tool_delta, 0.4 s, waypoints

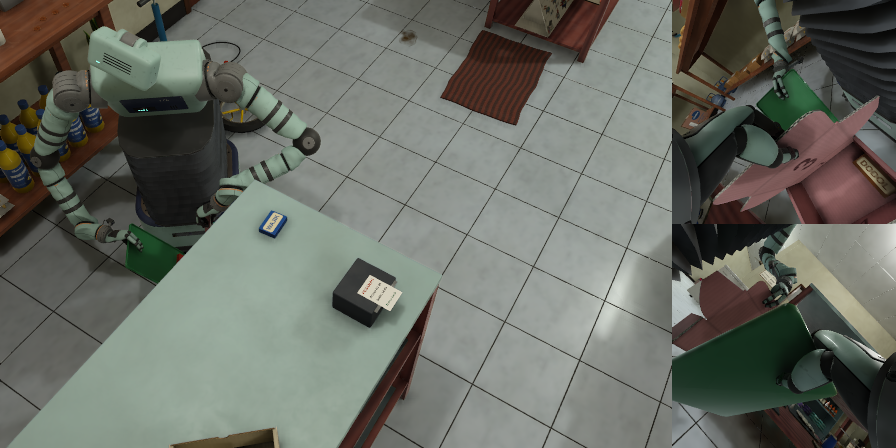R -666 1856 1258, 71 64 -29, 62 -76 -17, 0, tips 5 35 103, 17 41 104, 1 47 106. L -411 1746 1287, 0 100 1, 97 0 23, 0, tips 14 -32 105, 19 -43 106, 4 -44 104. Base. Camera 2180, 1 80 59, 100 -2 0

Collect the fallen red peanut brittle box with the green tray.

R504510471495502502500t512529484i500484491m503487493 L500500500500500500500t503481492i497512495m500503499 B500500500
